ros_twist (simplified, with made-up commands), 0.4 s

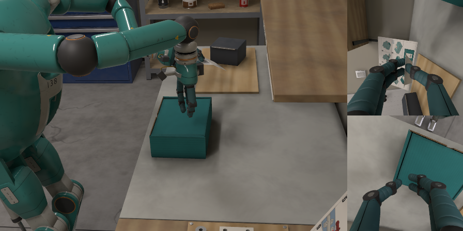R 576 -130 949, -1 0 -100, -37 93 0, 13, tips 0 -15 145, 12 14 147, -12 15 147. L 576 237 944, 97 1 -23, -23 -7 -97, 0, tips 0 7 144, 12 -6 146, -12 -5 146. Base. Camera 729 -1319 1602, -14 86 -49, 99 13 -6

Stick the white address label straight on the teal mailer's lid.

right_twist: {linear: {x: 0.000, y: 0.000, z: 0.000}, angular: {x: 0.00, y: 0.00, z: 0.00}}
right_gripper: {position: 0.013}
right_thumb: {thumb_x: 0.000, thumb_y: 0.000, thumb_z: 0.000}
right_index: {index_x: 0.000, index_y: 0.000, index_z: 0.000}
right_middle: {middle_x: 0.000, middle_y: 0.000, middle_z: 0.000}
left_twist: {linear: {x: -0.061, y: -0.252, z: -0.003}, angular: {x: -0.07, y: -0.02, z: -0.59}}
left_gripper: {position: 0.000}
left_thumb: {thumb_x: 0.000, thumb_y: 0.000, thumb_z: 0.000}
left_index: {index_x: 0.000, index_y: 0.000, index_z: 0.000}
left_middle: {middle_x: 0.000, middle_y: 0.000, middle_z: 0.000}
cmd_vel: {linear: {x: 0.000, y: 0.000}, angular: {z: 0.000}}
